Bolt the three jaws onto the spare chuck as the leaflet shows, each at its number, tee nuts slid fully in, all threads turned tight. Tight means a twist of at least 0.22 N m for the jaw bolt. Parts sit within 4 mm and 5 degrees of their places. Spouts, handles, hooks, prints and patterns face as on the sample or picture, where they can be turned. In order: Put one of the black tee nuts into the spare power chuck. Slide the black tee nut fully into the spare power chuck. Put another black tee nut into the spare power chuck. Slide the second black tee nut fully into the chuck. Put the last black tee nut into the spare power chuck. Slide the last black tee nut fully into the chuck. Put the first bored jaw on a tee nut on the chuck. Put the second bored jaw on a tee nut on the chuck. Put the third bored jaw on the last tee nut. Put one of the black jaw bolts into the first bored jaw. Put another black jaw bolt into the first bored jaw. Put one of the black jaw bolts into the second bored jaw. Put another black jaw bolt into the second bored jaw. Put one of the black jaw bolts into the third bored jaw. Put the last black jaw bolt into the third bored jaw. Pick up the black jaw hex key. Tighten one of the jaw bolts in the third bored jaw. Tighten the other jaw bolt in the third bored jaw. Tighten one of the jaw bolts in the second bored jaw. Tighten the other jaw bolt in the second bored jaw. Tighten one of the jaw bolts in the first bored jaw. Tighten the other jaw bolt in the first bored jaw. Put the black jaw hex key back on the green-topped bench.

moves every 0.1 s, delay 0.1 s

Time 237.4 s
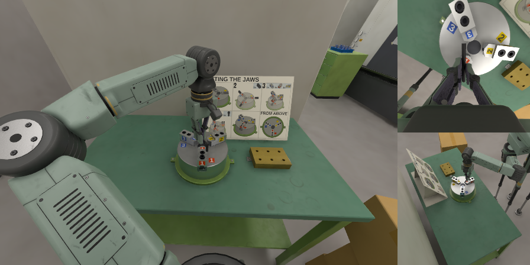C539 R502589346499600498580502561007e438544287

R503498490498462501500e500497497
R503497489498462502500e500497498
R502498489498462502500e499500499
R502499489498462503500e499501499
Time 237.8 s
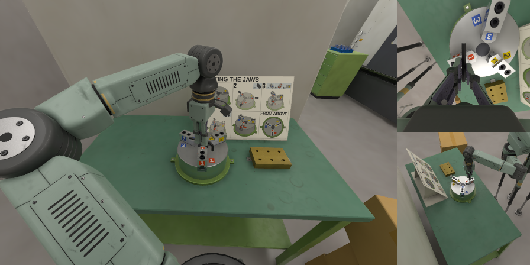C539 R504588342499600495535505594007e438543286

R502499489498461503500e499500499
R502499489498462503500e499500499
R502500490498462503500e499499498
R503500490498462504500e500499498
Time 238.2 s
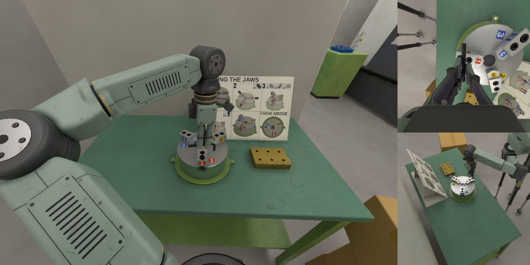C539 R505588336499600491472508596007e437543285

R503499490498463504500e500498498
R503499489499463504500e499499498
R502500489499462505500e499498497
R502500489498462505500e499498497
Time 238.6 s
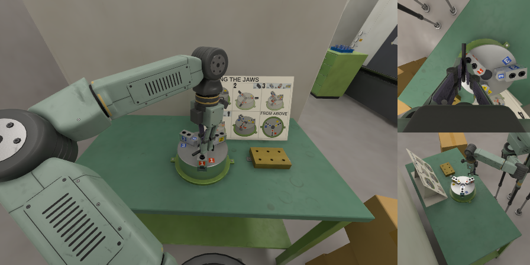C539 R506587332498599489429507570007e437542284

R502500489498463505500e499502500
R502500490499463505500e499502499
R502500490499462506500e499502500
R502499489498463506500e498502500
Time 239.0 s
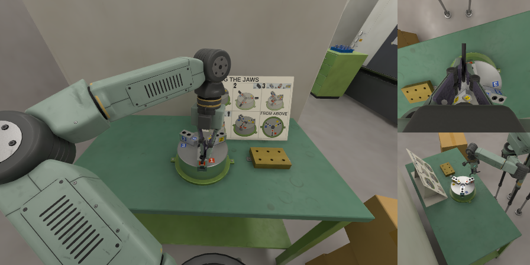C539 R507587328498599486402501522007e436542283

R502500490498467505500e499501500
R502500492499471505500e499502500
R502500495499479504500e499506503
R501500496499487502500e499504502
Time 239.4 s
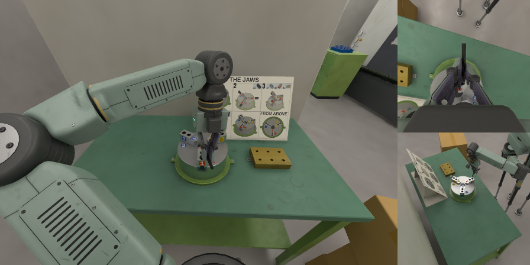C539 R507587323498598483404493473007e436543283

R500500498500494501500e499501500
hold
hold
hold
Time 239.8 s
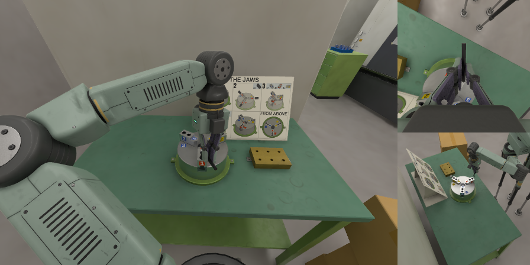C539 R508588322498598482408491461007e435544284

hold
R501502506
R501504510
R501505508
R500504503501501500500
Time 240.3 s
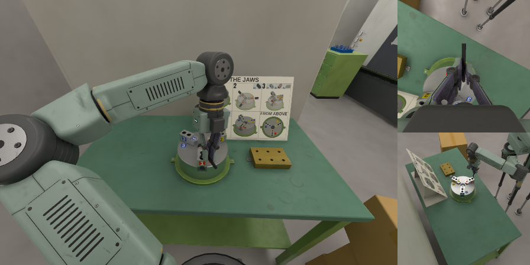C539 R508588325498598482408491461007e436545285

R500503501
R500503501501500500500
R500504502502500500500
R500504501504499499500
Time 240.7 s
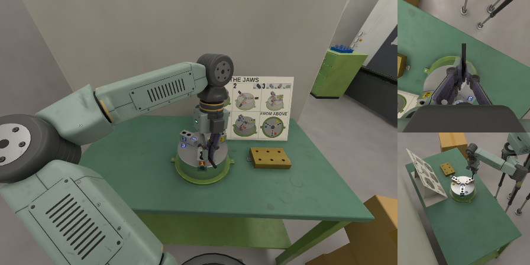C539 R508590326498599484408491462007e436545285

R501505499508496499500
R501506497510495498500
R498504496509504498500
R496502496506512499500
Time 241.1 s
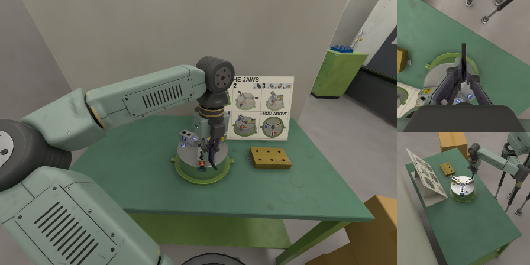C539 R508591325499600494410497457007e433545281

R498501497502506500500
R501500499500496500500
R502500500499494500500
hold
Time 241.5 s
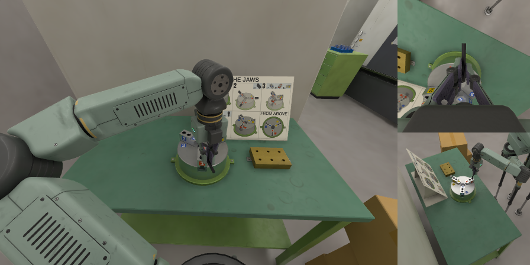C539 R508592324500600500408500462007e431546278

hold
R500502499
R500503499
hold
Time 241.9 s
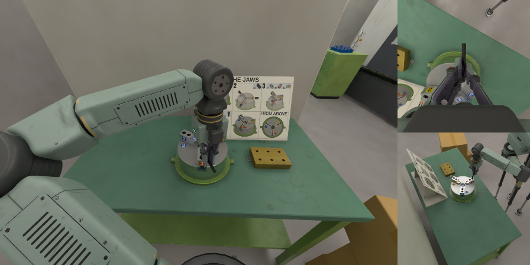C539 R508592324500600500408500461007e431546278

hold
R500502499499500500510
hold
hold
hold
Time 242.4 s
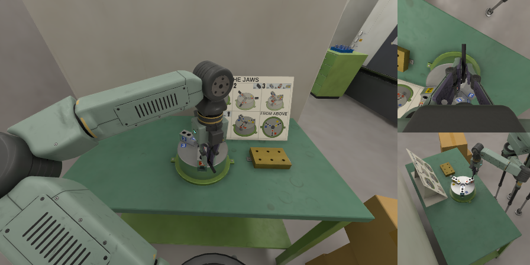C539 R508593324500600500408500461016e431547278

hold
hold
R500496500
R501492500
R502489500
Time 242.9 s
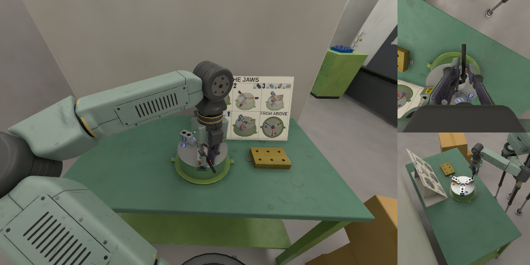C539 R508592324500600499408500461017e431546278

R504489499
R510491502500501500500
R516495505500502501500
R518500510500503500500
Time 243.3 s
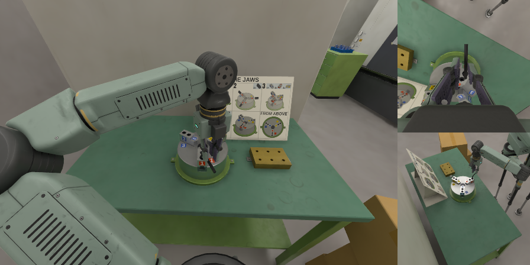C539 R511587325500600500408500462017e435543282

R516503513500503500500
R510508511500504500500
R505513507501504500500
R501514502501504500500
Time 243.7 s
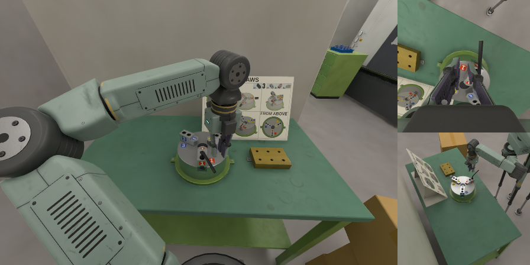C539 R517590329500600499406499467017e438543287

R499511498500504500500
R497507494500504499500
R493503490500504499500
R484500484500504500500
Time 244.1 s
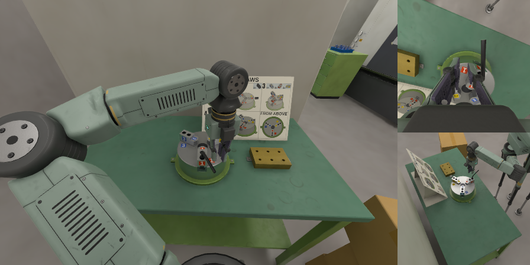C539 R516594328500600500404500472017e437545287

R474500480500504500500
R463500486500504500500
R455500497500504500500e477521471
R456500514499504500500e485520483
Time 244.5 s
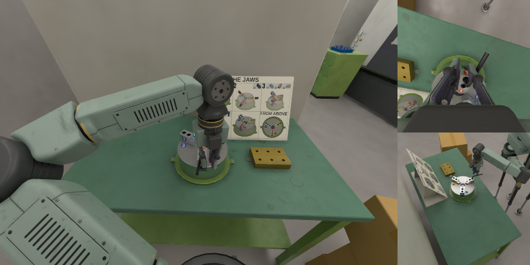C539 R506594322500600500403500478017e429550277

R465500529499503501500e496503493
R479501541500503501500e507489506
R495500546500504501500e514489522
R514500544500504501500
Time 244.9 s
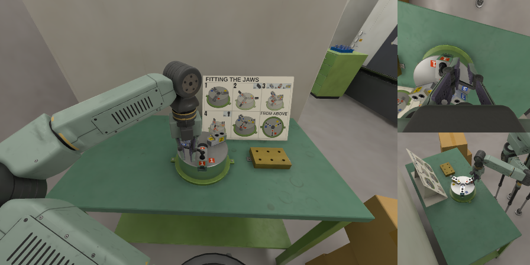C539 R491594335500600499401500484017e428552276

R530500537501504500500
R543499523501504500500e525496538
R548499505501504501500e523500533
R546500486501504500500e517498521
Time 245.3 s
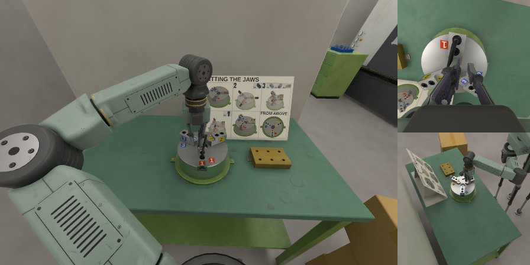C539 R501594347500600499401500489017e435551288

R537500471501504500500e508495507
R520499460501504500500e497496494
R505500453500504499500
R485500457500504499500
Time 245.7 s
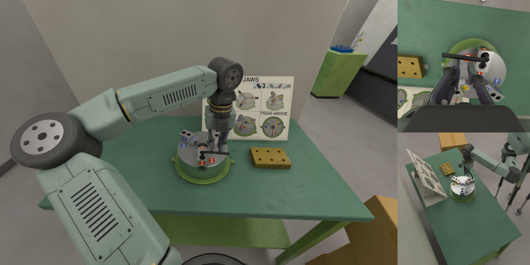C539 R516594336499600500400499495017e439549293

R470500464500504500500e473503460
R459500479499503500500e472508458
R454500495499503500500
R456500514499504500500
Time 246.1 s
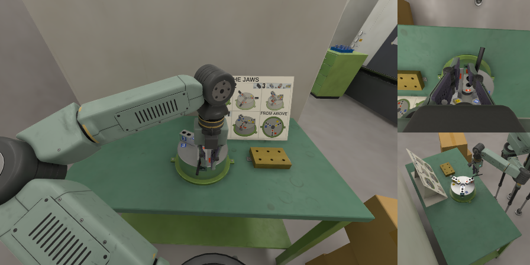C539 R505594322500600501400500501017e429551278

R464500530499504500500e496498489
R480500541499504501500e507488506
R496500546500504501500e514491524
R515501544500504501500
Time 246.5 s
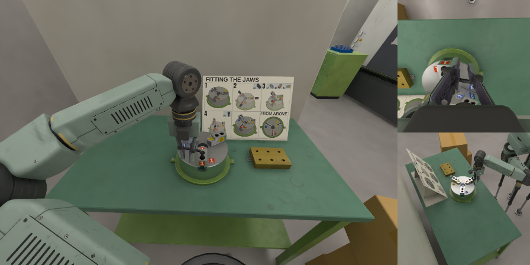C539 R491594333500600500400500506017e426553273

R530500537501504500500
R542500521501504500500
R548500504501504500500
R545500485501504500500
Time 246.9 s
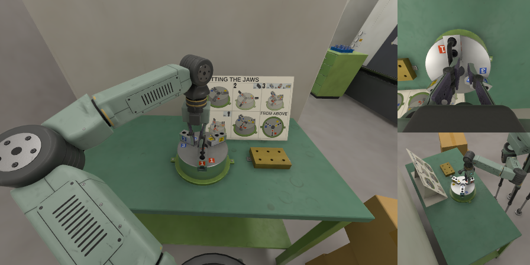C539 R504594347500600499401500513017e438550292

R535500470501504500500
R520499458501504500500
R504499453500504500500
R484500456499503499500
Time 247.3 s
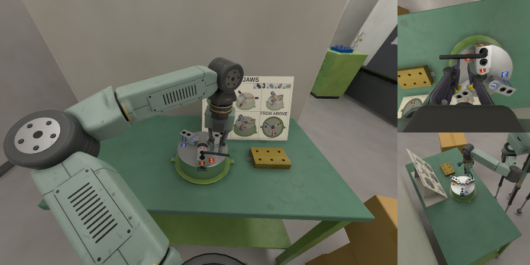C539 R516594334499600501402499519017e438547289

R469500464499503499500
R457500479499504500500
R453500496499504500500e476523470
R456500515499504500500e485512477
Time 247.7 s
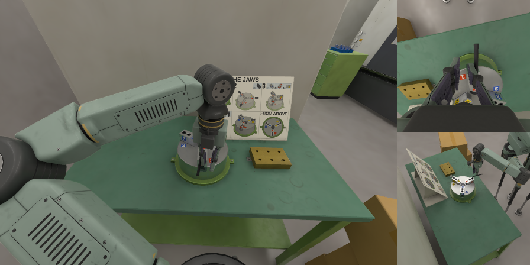C539 R503594322500600500403500525017e426554275

R464500531499504500500e496497488
R480500541500504501500e506494509
R496500547500504501500e513497527
R515500545500504501500
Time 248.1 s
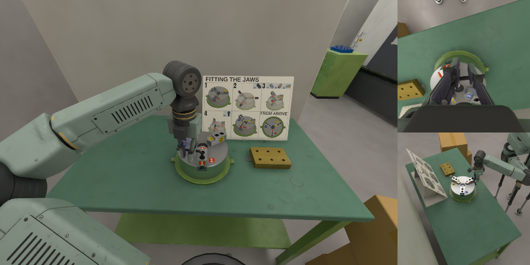C539 R491594335500600499405500531017e428553277

R531500536501504500500
R543500520502504500500
R548500503501504500500
R543499484501504500500
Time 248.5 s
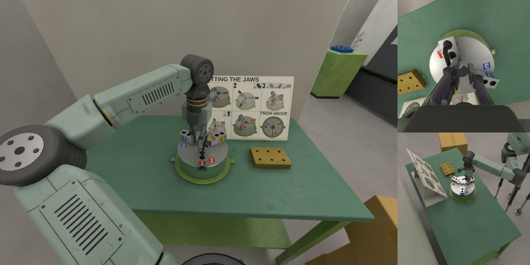C539 R504594347500600499407500536017e438550292

R535500469501503500500
R520500458500504500500
R502500454500504500500
R483500456500504499500
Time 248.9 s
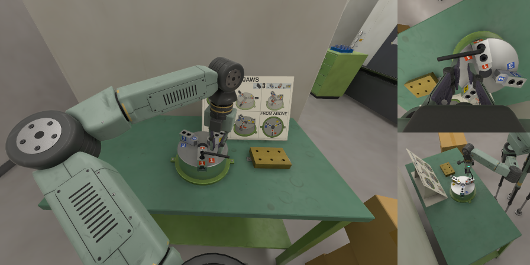C539 R516594336499600500409499541017e439548292

R469500465499504499500
R458500481499504500500
R452500497499503500500
R457500516499503500500e487505475
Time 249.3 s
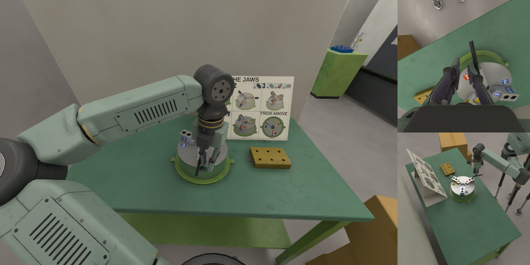C539 R503594322500600501412499547017e426554275

R464500531499504500500e496497489
R481500542500504501500
R497500547500504501500
R514500543500504501500
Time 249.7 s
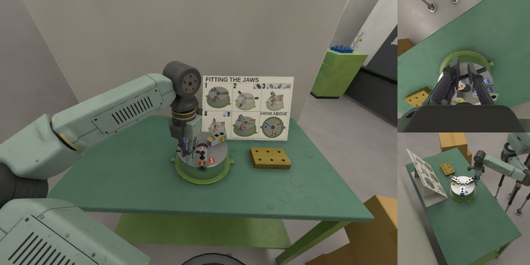C539 R491594336500600500414500552017e428554278

R526500534501504500500
R531500522501504500500
R528500511501504500500
R521499504501503500500
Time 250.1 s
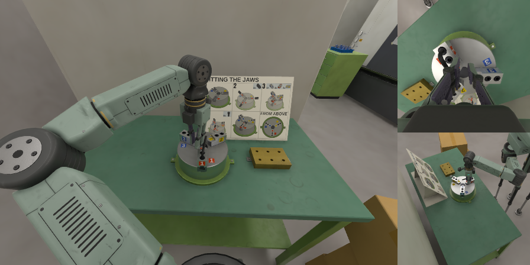C539 R499594347500600499417501556017e434553288

R513500500501502500500
R506500499
R501500500500501500500
R500500500
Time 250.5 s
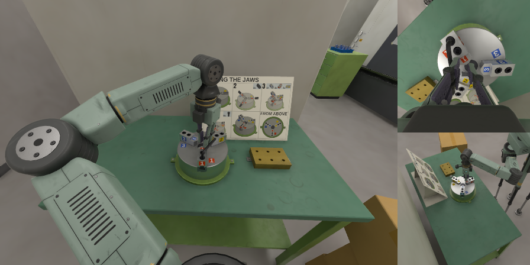C539 R506594348500600500419500559017e438552292

hold
hold
hold
R500495500500500500507
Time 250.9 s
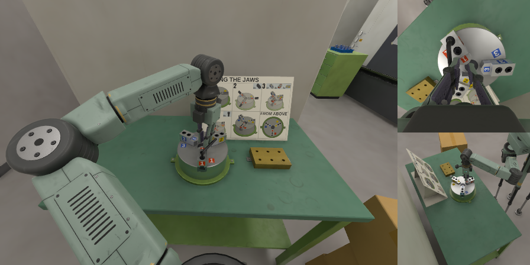C539 R506594348500600500420500559017e438552292

R500490500
R501487499
R503486497
R506491493
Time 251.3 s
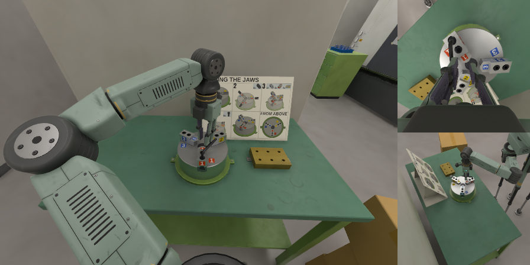C539 R506590348500600500420500559024e438550292

R508497489501499500500
R509501488
R508504490
R505509494
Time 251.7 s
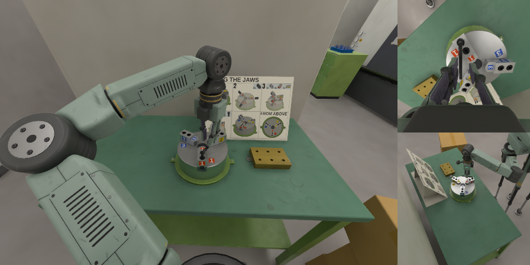C539 R509589344500600501419499559024e439548291

R502512498
R500512500
R500510500
R500505500
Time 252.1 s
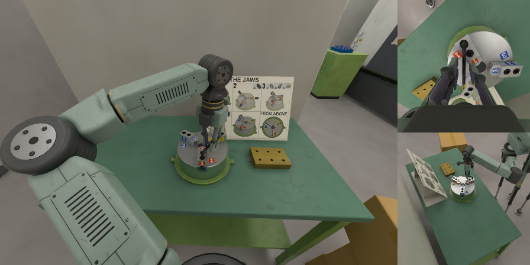C539 R510593343500600501419499559024e438550291

hold
hold
R500500500500500499476
hold
R499500500500500500500
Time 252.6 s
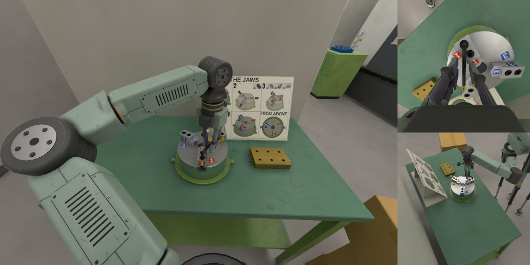C539 R510594343500600501419500559022e438551291

hold
R500500500
hold
hold
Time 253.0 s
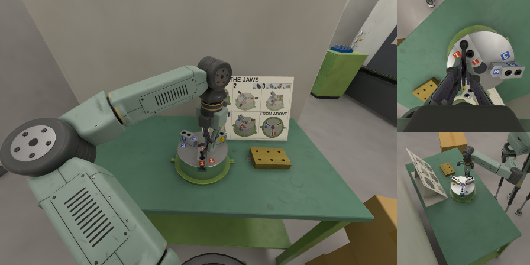C539 R510594343500600501419500559007e437551291

hold
hold
hold
R502500499500506500500
R504500497500515500500
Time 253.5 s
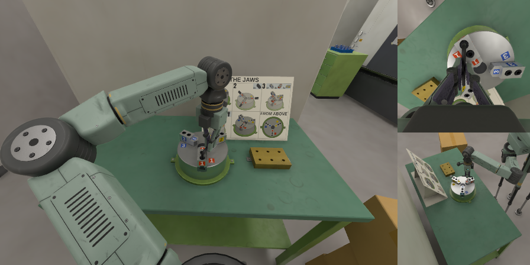C539 R510594342500600501419500559007e438551292

R507500493500528500500
R508500489500539500500
R508500485500548500500e499506502
R506500482499552500500e497505499
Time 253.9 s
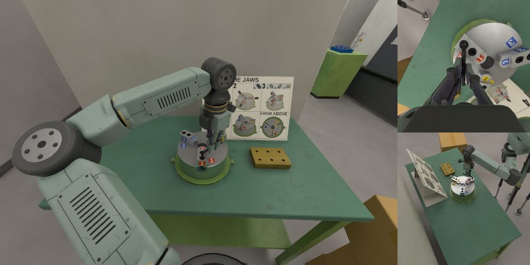C539 R513594339500600501455500589007e438555294

R502500481499553500500e495501494
R498500481499554500500e494500492
R494500482500554500500e491500488
R491500484500553500500e491496485
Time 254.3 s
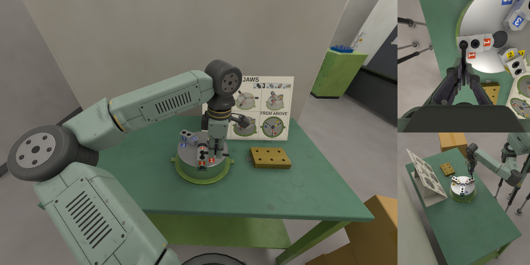C539 R514594331501600500523500597007e436555292

R487500486500554501500e490501486
R485500488500553501500e490503486
R485500493500548501500e491498484
R485500496500543501500e493498486
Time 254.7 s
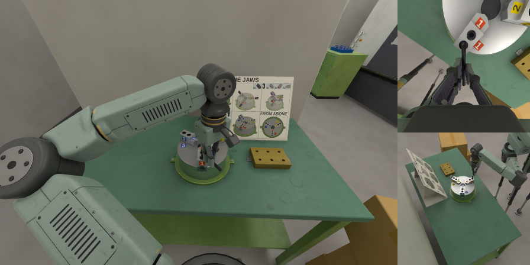C539 R509594325501600500585499553007e431556285

R487501498500536501500e495496487
R490501500501528501500e496497490
R493501501502520502500e498500496
R496501501502513501500e498505500
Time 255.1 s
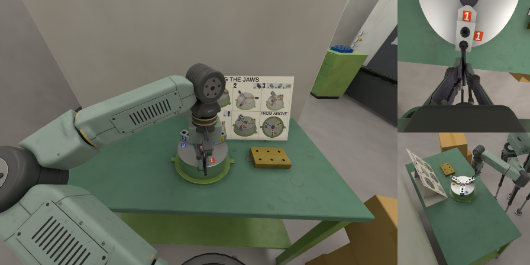C539 R504594323501600498600499501007e428556280

R498501501502508501500e499504501
hold
hold
R501500501502498500500
